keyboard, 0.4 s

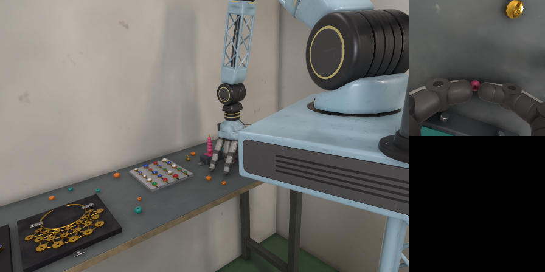R 89 449 1021, 0 100 0, -53 0 -85, 6, tips 0 -18 158, 30 123 159, 0 12 160, -30 123 158. Base. Camera 457, -2 31 95, 100 7 0

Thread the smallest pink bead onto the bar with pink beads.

> a12 r69 w4 q12 x6 thumb 0 2 -1 index 0 -8 6 middle 0 -1 -1 ring 0 -9 8
